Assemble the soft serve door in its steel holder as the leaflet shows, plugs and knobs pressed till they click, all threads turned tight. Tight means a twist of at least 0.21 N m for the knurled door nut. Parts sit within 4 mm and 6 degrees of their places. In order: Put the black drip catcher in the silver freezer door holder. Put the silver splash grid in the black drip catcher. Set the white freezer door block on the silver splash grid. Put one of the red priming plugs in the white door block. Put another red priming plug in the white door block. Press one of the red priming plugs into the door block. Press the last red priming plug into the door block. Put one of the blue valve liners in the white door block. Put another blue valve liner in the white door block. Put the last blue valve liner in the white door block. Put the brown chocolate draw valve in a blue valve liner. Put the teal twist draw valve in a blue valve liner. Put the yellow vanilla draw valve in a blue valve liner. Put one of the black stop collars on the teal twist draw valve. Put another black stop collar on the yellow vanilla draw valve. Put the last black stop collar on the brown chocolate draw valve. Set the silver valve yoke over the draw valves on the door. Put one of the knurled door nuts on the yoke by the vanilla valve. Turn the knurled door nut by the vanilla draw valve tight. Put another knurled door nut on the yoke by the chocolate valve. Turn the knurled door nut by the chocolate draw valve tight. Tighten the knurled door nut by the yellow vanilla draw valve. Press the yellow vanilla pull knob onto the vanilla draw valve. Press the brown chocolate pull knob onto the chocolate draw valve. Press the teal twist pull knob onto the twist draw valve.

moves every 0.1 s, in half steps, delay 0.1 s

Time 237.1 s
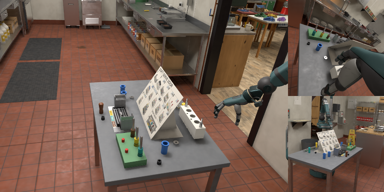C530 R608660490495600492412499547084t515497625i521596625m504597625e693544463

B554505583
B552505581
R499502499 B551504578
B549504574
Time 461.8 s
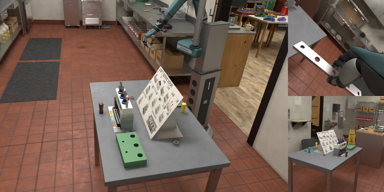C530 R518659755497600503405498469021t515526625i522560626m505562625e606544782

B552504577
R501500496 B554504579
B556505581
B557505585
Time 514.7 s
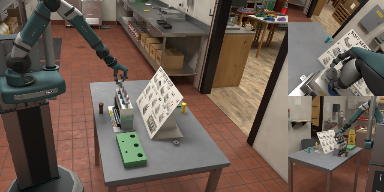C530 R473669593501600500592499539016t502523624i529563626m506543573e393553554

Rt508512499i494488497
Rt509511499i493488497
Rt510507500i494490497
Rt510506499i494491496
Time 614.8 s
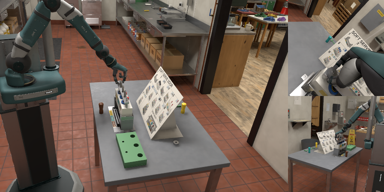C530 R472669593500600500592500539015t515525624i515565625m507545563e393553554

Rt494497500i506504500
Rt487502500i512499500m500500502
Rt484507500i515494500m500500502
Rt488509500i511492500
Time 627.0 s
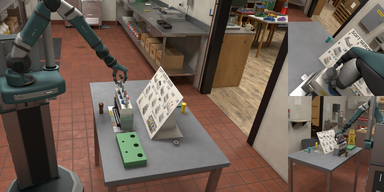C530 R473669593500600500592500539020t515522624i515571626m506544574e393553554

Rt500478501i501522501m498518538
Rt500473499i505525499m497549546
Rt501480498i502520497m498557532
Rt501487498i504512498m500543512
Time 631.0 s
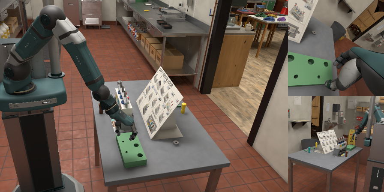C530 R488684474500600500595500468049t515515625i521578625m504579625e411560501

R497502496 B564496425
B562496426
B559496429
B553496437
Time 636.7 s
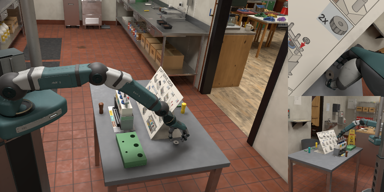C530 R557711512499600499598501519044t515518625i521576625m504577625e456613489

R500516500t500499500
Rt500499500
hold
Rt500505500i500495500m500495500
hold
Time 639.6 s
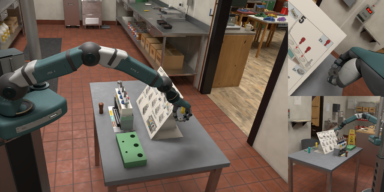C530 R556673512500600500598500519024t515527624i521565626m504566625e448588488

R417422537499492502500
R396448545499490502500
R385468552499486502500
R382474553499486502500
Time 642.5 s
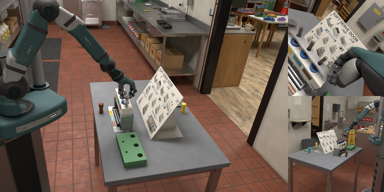C530 R485666542500600501588500548023t515527624i521565626m504566625e409550494

R498512499
R498512499
R498512499
R498510499
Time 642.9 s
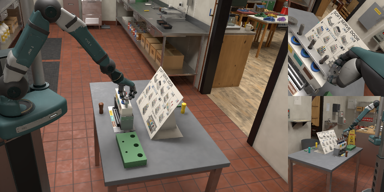C530 R485668542500600501588500548023t515528624i521566626m504566625e410551494

R498508499
hold
R500502500500500500500
R498500499
R498502499
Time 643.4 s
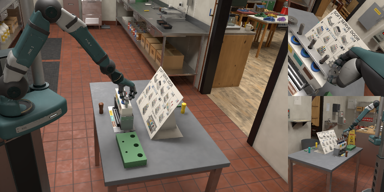C530 R485668542500600501588499548023t515528624i521565626m504566625e410551494

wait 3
Rt502509498i499493498m501496499
Rt501501501i499503501m501493496
Rt501485502i498517502m501484482
Rt500470501i497532500m502476461
Rt499465498i495532498m502479458
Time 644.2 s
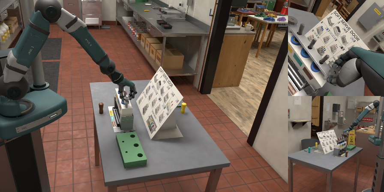C530 R485668542500600501588499548028t516524626i520571627m504563621e410551494

Rt499476497m501492471
Rt500487497i498510497m500499489
Rm500500494
Rm500500495
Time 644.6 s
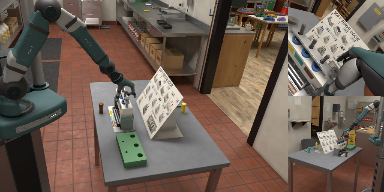C530 R485668542500600501588499548069t515490624i516603625m506544579e410551494

hold
hold
hold
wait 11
R506502496497500501500t500512502i499482502
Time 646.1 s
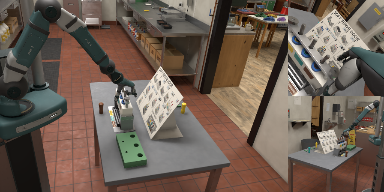C530 R485668542500600501588499548072t515488623i516605624m506544574e410551494

R512502496
R510502498t500514501i500486501
R503502499498498499500t500510500i500490500
Rt500509500i500489500
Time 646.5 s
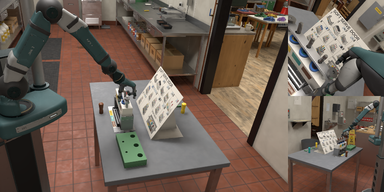C530 R487668541500600500587500548049t515502625i515587626m506544574e411552495

R500502500500500500500t500509500i500490500
Rt500509500i500495500
Rt500508500i500497500
Rt500498499i500496499
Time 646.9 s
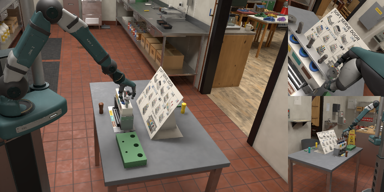C530 R487668541500600500587500549033t515513625i515577626m506544574e411552495

Rt500502499i501493499m500500499
Rt500504500i500495500m501500500
Rt500505500i500496500m500500501
Rt500505500i500496500m500500501
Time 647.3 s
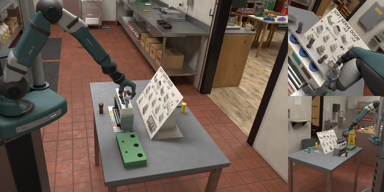C530 R487668541500600500587500549026t515516624i515571625m506544574e411552495

Rt500505500i500496500
Rt500505500i500496500
Rt500505500i500496500
Rt500505500i500496500
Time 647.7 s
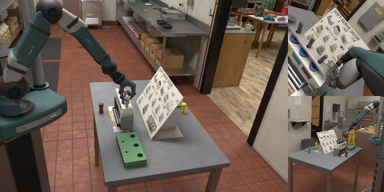C530 R487668541500600500587500549018t515522624i516567625m506543574e411552495

Rt500505500i500496500
Rt500503499i500498499
Rt500506498i500494498m500500497
Rt500509498i501491497
Rm500500497
Rt501510498i501491498m500500497
Rm500500497
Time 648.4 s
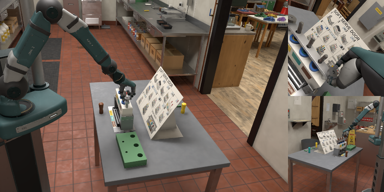C530 R487668541500600500587500549015t515524624i515564625m506544571e411552495

Rm500500497
Rm500500497
Ri502491497m500500497
Rm500500497
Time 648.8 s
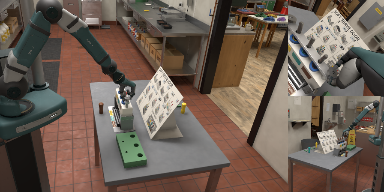C530 R487668541500600500587500549015t515525624i515564625m506544567e411552495

hold
Rm500500497
hold
hold
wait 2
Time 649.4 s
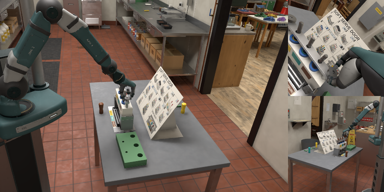C530 R487668541500600500587500549015t515525624i516564625m506544563e411552495

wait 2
Rt501505499i501495499m500500501
Rt500496500i500504500m500500502
Rt498495500i502505500m500500503
Rt493497500i507503500m500500503
Rt487502500i512498500
Rt485506500i513494500m500500502
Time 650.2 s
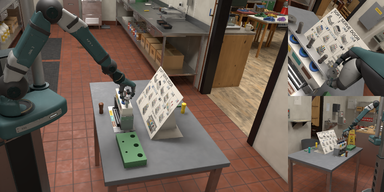C530 R487668541500600500587500549021t511520624i521568625m506544566e411552495

Rt490508500i509493500
Rt498509500i502492499m500500502
Rt506511500i496489498
Rt509512499i493488497
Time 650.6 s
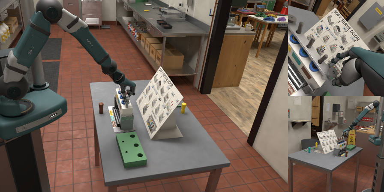C530 R487668541500600500587500549007t500530624i531560625m506544568e411552495

Rt509507499i494491497
Rt509506499
Rt510506499i494492497m500500501
Rt511507498i493492496
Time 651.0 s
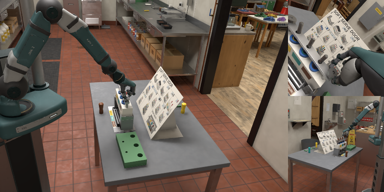C530 R487668541500600500587500549007t503530624i529559625m506544569e411552495

Rt512507498i493492496
Rt512508497i493491496
Rt512510497i494490496
Rt510511497i495490496
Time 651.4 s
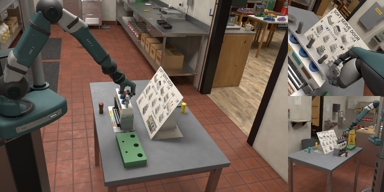C530 R487668541500600500587500549013t510526624i521563625m506544570e411552495

Rt509512497i498489497
Rt504499500i498501500
Rt502496500i499504500
Rt501496500i499505500
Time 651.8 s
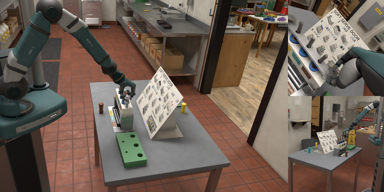C530 R487668541500600500587500549016t516524624i515565625m506544570e411552495

Rt495497500i503503500
Rt488500500i510500500
Rt484505500i515495500
Rt486507500i514493500
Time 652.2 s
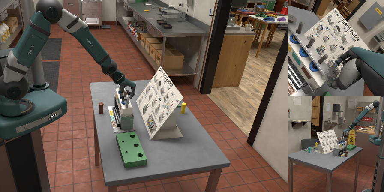C530 R487668541500600500587500549020t508521624i522568625m506544570e411552495

Rt494509500i506492499
Rt503511499i498490498
Rt508513499i493488497
Rt510508499
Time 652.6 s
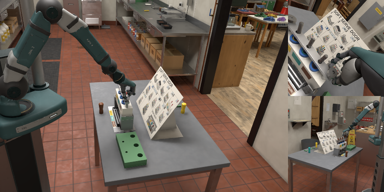C530 R487668541500600500587500549005t501531624i531559624m506544570e411552495

Ri494491497
Rt510506499i494492497
Rt510506499i493492497
Rt511507498i493492496
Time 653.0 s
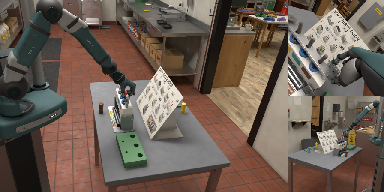C530 R487668541500600500587500549008t504529624i528560625m506544570e411552495

R499502497t512508498i493491496
Rt512509497i494490496
Rt511511497i495490496
Ri497489497
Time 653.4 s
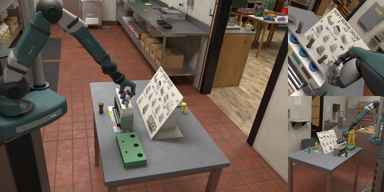C530 R487668541500600500587500549013t512525624i519563625m506544570e411552495

Rt504499500i497500500
Rt502497500i498503500
Rt502495500i499504500
Rt498496499i501503499
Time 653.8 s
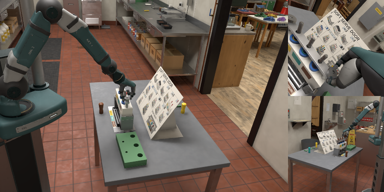C530 R487668541500600500587500549017t516523624i515566625m506544570e411552495

Rt491499500i507501500
Rt485503500i513497500
Rt485507500i515494500
Rt490508500i509493500
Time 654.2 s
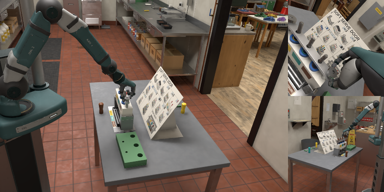C530 R487668541500600500587500549018t505522624i526566625m506544570e411552495

Rt499510500i501491499
Rt507512499i495488497
Rt509512498i493488496
Rt510506500i494490497
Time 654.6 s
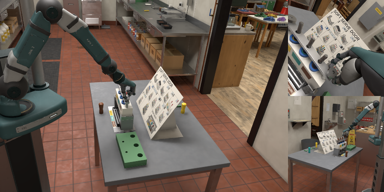C530 R487668541500600500587500549005t501532624i530559625m506544570e411552495

Rt510505500i494491497
Rt510505499i493491496
Rt511506498i493491496
Rt512507498i493491496
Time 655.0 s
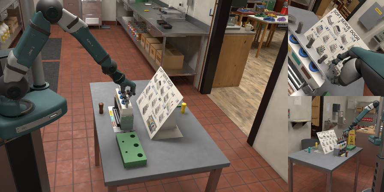C530 R487668541500600500587500549008t504529624i526561625m506544570e411552495

Rt512508497i493490496
Rt512509497i494490496
Rt511511497i496489496
hold
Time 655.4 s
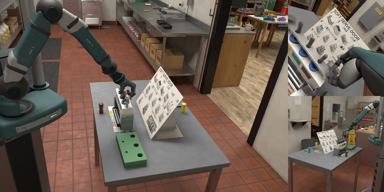C530 R487669541500600500587500549013t512526624i518564625m506544570e411552495

Rt504498500i498502500
Rt502495500i498504500
Rt500495500i499504500
Rt494497500i505502500
